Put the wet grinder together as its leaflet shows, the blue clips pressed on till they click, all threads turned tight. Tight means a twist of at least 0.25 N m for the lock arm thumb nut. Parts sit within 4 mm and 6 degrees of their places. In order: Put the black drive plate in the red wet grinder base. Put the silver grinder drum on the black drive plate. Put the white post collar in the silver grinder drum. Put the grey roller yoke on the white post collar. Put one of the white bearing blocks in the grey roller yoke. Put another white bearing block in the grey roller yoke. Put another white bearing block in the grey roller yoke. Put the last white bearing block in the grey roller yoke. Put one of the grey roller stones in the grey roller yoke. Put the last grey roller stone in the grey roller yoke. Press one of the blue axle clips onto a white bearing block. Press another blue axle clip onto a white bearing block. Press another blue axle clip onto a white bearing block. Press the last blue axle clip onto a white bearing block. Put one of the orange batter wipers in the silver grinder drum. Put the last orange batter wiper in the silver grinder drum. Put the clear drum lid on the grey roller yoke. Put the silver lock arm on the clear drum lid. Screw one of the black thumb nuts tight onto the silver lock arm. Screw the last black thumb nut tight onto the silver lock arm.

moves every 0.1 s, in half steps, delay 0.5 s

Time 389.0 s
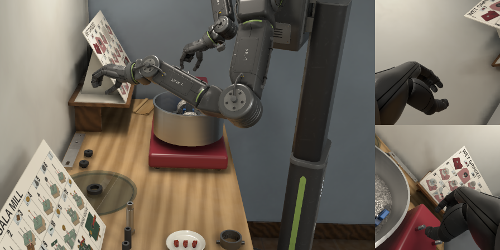C524 R506631681484597521401484497019t513517604i513562605m506536562r491534555l482533550e540542728 L441626592447582522575558468023t512478604i518443606m503443606r489442602l477441592e539611526

R502548634533492492500e587546529
R499554630533492492500e574554521
R492560628532492494500e556558512
R484570622524494497500e541564504
R476578617516496497500e524570497
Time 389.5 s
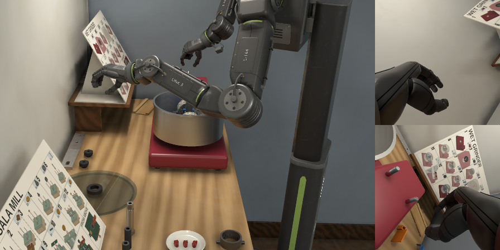C524 R507640712488590542401493488019t513517604i513562605m506536562r491534555l482533550e563549743 L441626592447582522575557468023t512478604i518443606m503443606r489442602l477441592e539611526

R466586607e507574489
R460592599e486576481
R455596590e460574473
R452594582
R455584571
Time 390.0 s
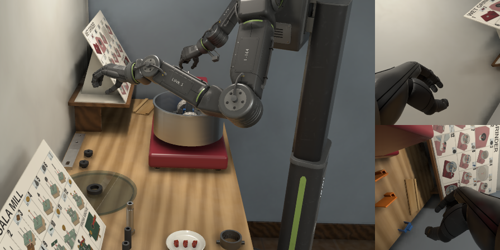C524 R504652736490582557401500483020t513517604i513562605m506536562r491534555l482533550e575561745 L441626592447582522575557468023t512478604i518443606m503443606r489442602l477441592e539611526

R459572557
R468554539
R479538526
R487520512
R495508504501500502500
